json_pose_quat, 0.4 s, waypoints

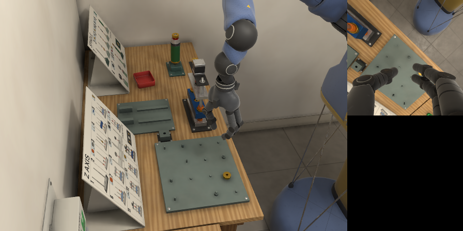R 653 51 146, -1 0 -100, -62 78 1, 34, tips 0 -29 177, 15 28 178, -15 27 178. Base. Camera 961 933 976, -12 -76 -64, -99 16 0
{"arm": {"position": [0.653, 0.051, 0.146], "rotation": [0.006, 0.330, -0.944, -0.001], "gripper": 0.034, "thumb": [0.000, -0.029, 0.177], "index": [0.015, 0.028, 0.178], "middle": [-0.015, 0.027, 0.178]}, "base": [0.000, 0.000, 0.000]}

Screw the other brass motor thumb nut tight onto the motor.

{"arm": {"position": [0.647, 0.147, 0.060], "rotation": [0.003, 0.251, -0.968, -0.004], "gripper": 0.035}}
